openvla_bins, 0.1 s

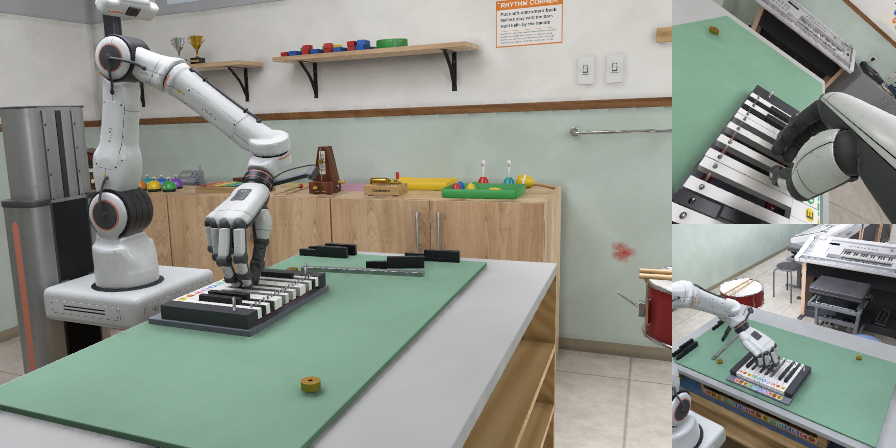R -175 107 1307, 5 100 7, -47 9 -88, 15, tips 22 50 176, 34 87 178, 9 87 178, -14 58 93, -30 55 85. Base. Camera 387, -4 -98 -17

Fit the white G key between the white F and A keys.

128 126 128 128 128 128 47 128 128 128 128 128 128 128 128 128 128 128 128 128 128 128 128 128 128
